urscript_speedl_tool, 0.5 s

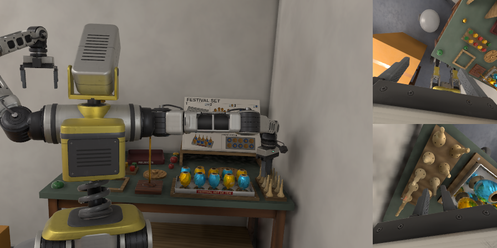R 369 469 1270, 0 100 0, -73 0 -69, 26. L -609 124 1286, 0 100 0, 97 0 25, 110. Base. Camera 547, 1 20 98, 100 -4 0

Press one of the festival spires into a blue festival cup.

speedl(in_tool([0.001, 0.000, 0.059, -0.01, 0.00, 0.00]), a=5) # right
rq_move(255) # right
speedl(in_tool([0.000, 0.000, 0.000, 0.00, 0.00, 0.00]), a=5) # left
rq_move(0) # left
set_base([0.000, 0.000, 0.000])
